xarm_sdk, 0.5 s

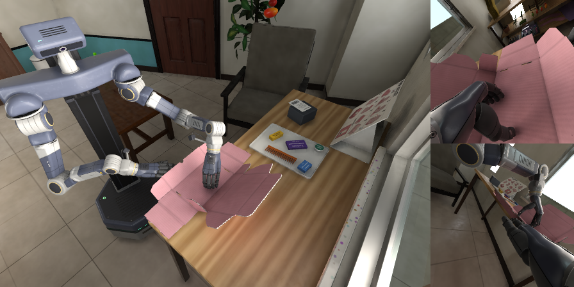R 406 134 747, 15 30 -94, 43 84 34, 30, tips 56 104 74, 27 143 96, 4 153 101, -17 143 100, -39 119 90. L 589 298 797, 1 0 -100, -69 73 -1, 67, tips 15 -6 125, 21 -87 126, 4 -87 125, -12 -88 122, -27 -90 109. Base. Camera 1107 -30 1621, -58 41 -70, 60 80 -2
right.set_servo_cartesian([405.7, 134.3, 746.8, 160.2, -0.2, 153.0])
right.set_gripper_position(263)
right.move_thumb(55.6, 103.6, 74.4)
right.move_index(26.6, 143.3, 96.5)
right.move_middle(3.9, 153.3, 101.4)
right.move_ring(-17.3, 143.1, 99.9)
right.move_little(-39.2, 119.0, 90.0)
left.set_servo_cartesian([589.3, 297.8, 797.3, -179.7, 0.3, -136.7])
left.set_gripper_position(589)
left.move_thumb(15.0, -5.6, 124.8)
left.move_index(21.4, -87.3, 125.5)
left.move_middle(3.6, -86.8, 125.3)
left.move_ring(-12.5, -88.2, 121.6)
left.move_little(-27.3, -89.9, 109.0)
base.move(0.0, 0.0, 0.0)

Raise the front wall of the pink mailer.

right.set_servo_cartesian([430.8, 136.9, 786.9, 165.2, 0.1, 153.1])
right.set_gripper_position(259)
right.move_index(26.6, 143.2, 96.6)
right.move_ring(-18.4, 147.7, 93.6)
right.move_little(-40.4, 124.0, 82.2)
left.set_servo_cartesian([588.4, 299.2, 784.6, -179.7, -0.2, -136.8])
left.set_gripper_position(564)
left.move_thumb(12.0, -9.5, 123.8)
left.move_index(21.4, -87.4, 125.5)
left.move_middle(4.4, -88.9, 125.3)
left.move_ring(-12.5, -88.1, 121.6)
left.move_little(-27.0, -89.5, 108.8)
